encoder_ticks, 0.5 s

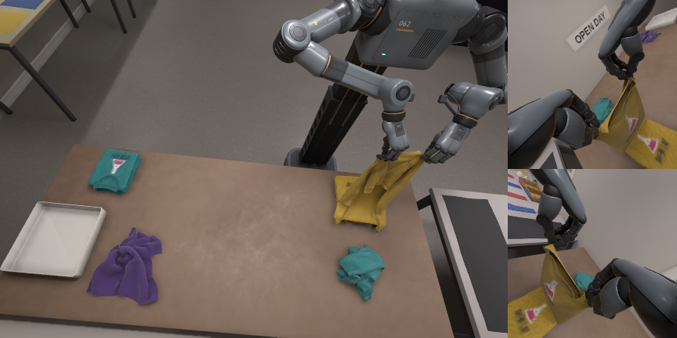R joints 65 69 -85 139 32 -62 77, 458 -54 411, 0 0 -100, 91 41 0, 0, tips 16 47 120, 24 53 123, 6 58 125, -13 51 121. L joints 16 47 -37 140 28 -81 39, 456 95 414, 0 -2 -100, -90 43 -1, 0, tips 16 -44 122, 24 -57 125, 6 -56 125, -13 -49 121. Torso joints 931. Base. Camera 955 -548 1085, -49 4 -87, -6 100 7
2785,2828,1082,3635,2412,1343,2926,0,16,47,120,24,53,123,6,58,125,-13,51,121,2229,2583,1633,3637,2368,1126,2490,0,16,-44,122,24,-57,125,6,-56,125,-13,-49,121,931,0,0,2048

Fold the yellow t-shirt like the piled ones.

2818,2838,1084,3655,2562,1346,2907,0,20,64,112,23,41,118,6,48,121,-13,51,121,2230,2581,1658,3655,2477,1047,2507,0,21,-66,111,22,-39,117,6,-47,120,-13,-49,121,931,0,0,2048
